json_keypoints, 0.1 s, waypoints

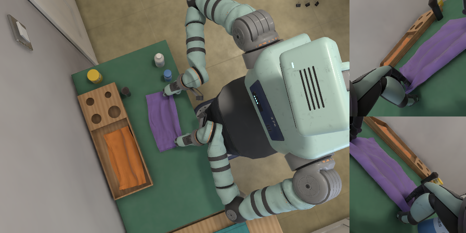R 321 -218 13, 3 -1 -100, 99 -15 3, 16, tips 13 19 104, 13 60 105, 6 36 63. L 350 -15 13, 4 0 -100, -100 3 -4, 14, tips 13 -20 105, 13 -57 105, 6 -36 62. Base. Camera 386 -3 1165, -4 -10 -99, -93 36 0
{"right": {"points": [318.1, -216.8, 132.7, 303.6, -214.8, 12.3, 339.3, -220.2, 13.3], "thumb": [12.8, 19.4, 104.3], "index": [12.5, 59.9, 105.0], "middle": [5.5, 36.2, 62.6]}, "left": {"points": [345.0, -15.9, 133.3, 333.2, -15.0, 12.6, 367.0, -15.9, 14.1], "thumb": [13.0, -20.4, 104.6], "index": [12.7, -57.3, 105.4], "middle": [5.7, -36.4, 61.7]}, "base": [0.0, 0.0, 0.000]}

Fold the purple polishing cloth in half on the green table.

{"right": {"points": [323.3, -217.6, 132.2, 312.7, -216.1, 11.9, 340.5, -220.4, 12.7], "thumb": [12.8, 24.1, 104.3], "index": [12.5, 54.1, 105.1], "middle": [5.5, 36.8, 61.3]}, "left": {"points": [350.7, -15.8, 132.8, 343.8, -15.4, 12.5, 367.4, -15.9, 13.4], "thumb": [13.0, -27.6, 104.6], "index": [13.6, -49.3, 105.5], "middle": [5.7, -36.0, 61.1]}, "base": [0.7, 0.1, -0.001]}
